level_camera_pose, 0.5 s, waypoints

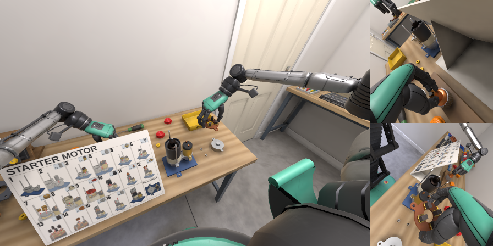R 120 368 420, 1 100 0, -92 1 -39, 67, tips 15 6 124, 24 88 125, 6 87 125, -10 43 56, -22 42 51. L -347 471 363, -1 100 0, -99 -1 -11, 13, tips 15 -30 124, 23 -55 125, 6 -61 125, -10 -42 60, -21 -40 54. Base. Camera 600, 0 67 75, 100 -1 0
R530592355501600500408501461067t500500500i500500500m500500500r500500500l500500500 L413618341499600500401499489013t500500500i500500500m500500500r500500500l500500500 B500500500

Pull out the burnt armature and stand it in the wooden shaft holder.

R530592355501600500408501461052t500510500i499495500m500496500 L414607341499600500401499489039t500513500i500481500m500486500r500502503l500501504
